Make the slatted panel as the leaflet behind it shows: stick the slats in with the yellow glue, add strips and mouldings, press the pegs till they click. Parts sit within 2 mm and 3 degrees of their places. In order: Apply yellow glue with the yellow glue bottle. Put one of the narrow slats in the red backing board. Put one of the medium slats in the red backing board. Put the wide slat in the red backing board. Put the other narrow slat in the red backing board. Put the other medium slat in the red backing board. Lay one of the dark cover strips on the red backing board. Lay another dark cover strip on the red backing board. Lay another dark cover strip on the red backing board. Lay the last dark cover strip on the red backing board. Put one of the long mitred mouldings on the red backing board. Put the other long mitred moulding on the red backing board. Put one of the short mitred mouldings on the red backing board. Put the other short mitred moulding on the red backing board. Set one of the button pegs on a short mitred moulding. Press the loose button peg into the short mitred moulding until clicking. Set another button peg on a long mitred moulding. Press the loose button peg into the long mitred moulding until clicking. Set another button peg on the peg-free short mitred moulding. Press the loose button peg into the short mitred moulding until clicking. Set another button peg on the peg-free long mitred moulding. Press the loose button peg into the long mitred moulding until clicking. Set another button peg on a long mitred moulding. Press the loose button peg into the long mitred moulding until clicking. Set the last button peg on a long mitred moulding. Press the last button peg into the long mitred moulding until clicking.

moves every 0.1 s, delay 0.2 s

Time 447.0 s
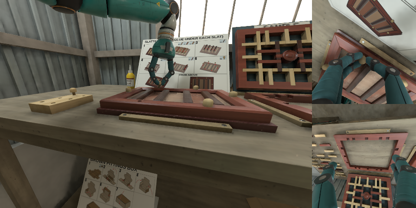C517 R609473271524594524405517527126t500425646i512574647m488574647e634443198 L506510356488599494596513525007t500511645i512489646m488487646e448456322 E514517

Lt500499500i500501500m500501500
Lt500502500i500498500m500499500
Lt500503500i500497500m500497500
Lt500503500i500496500m500497500
hold
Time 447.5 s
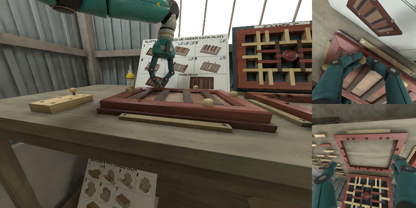C517 R609473271524594524405517527126t500425646i512574647m488574647e634443198 L506510356488599494596513525010t500513646i512488646m488485646e448456322 E514517

L500500500t500502500
Lt500502500m500501500
Li500499500m500501500
hold
L499494500t500501500
L498482499
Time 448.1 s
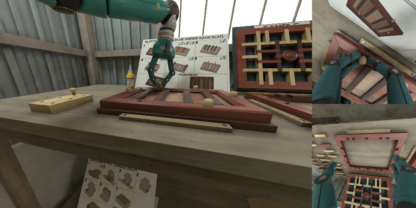C517 R609473271524594524405517527126t500425646i512574647m488574647e634443198 L506511356488599494596513525017t500517646i512484646m488483646e448456322 E514517

L493480498m500499500
L486490496
L486499496
L492502498
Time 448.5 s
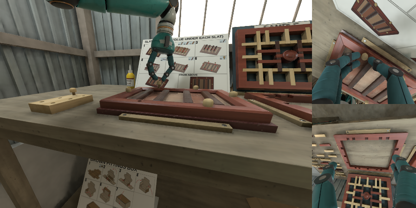C517 R609473271524594524405517527126t500425646i512574647m488574647e634443198 L504505355488599494596513525018t500518646i512483646m488483647e445453322 E514517

L499505499
L501509499
L500513500
L499515501
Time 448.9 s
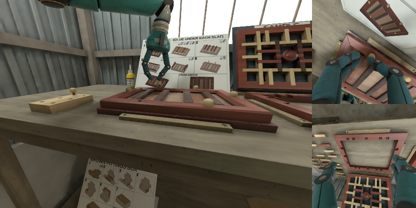C517 R609473271524594524405517527126t500425646i512574647m488574647e634443198 L501506355488599494596513526017t500517645i512483646m488483647e442454322 E514517

L499516500t500504502
L499516500t500507503
L499512500t500508503
Lt500509504
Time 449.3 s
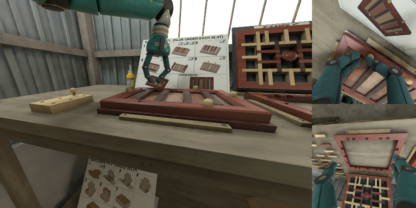C517 R609473271524594524405517527126t500425646i512574647m488574647e634443198 L502509355489599494596512525013t500513643i512483646m488483647e442455322 E514517

Lt500510504
Lt500511505
Lt500511505
Lt500512505
